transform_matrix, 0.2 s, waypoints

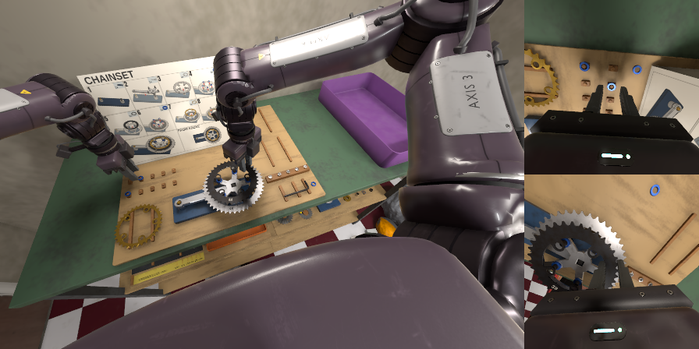R 458 -86 950, 0 0 -100, 58 -81 0, 21. L 584 273 904, 0 0 -100, 100 0 0, 30. Base. Camera 124 -23 1388, 53 -19 -83, -33 -94 0
right matrix: 0.813 0.583 -0.002 0.458 0.583 -0.813 0.002 -0.086 -0.001 -0.003 -1.000 0.950; gripper: 0.021
left matrix: 0.002 1.000 -0.004 0.584 1.000 -0.002 0.002 0.273 0.002 -0.004 -1.000 0.904; gripper: 0.030
base: 0.000 0.000 0.000

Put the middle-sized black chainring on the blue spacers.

right matrix: 0.813 0.583 -0.005 0.458 0.583 -0.813 0.004 -0.086 -0.002 -0.006 -1.000 0.950; gripper: 0.000
left matrix: 0.006 1.000 -0.002 0.585 1.000 -0.006 0.000 0.273 0.000 -0.002 -1.000 0.903
